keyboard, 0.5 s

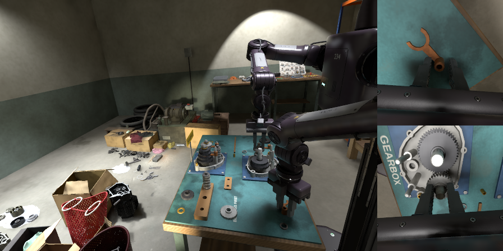R 275 408 748, 0 100 0, -97 0 23, 21. L 261 487 462, 0 100 0, 43 0 -90, 28. Base. Camera 508, -4 35 94, 99 10 0

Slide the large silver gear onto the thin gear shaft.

R> f12 z15 L> x20
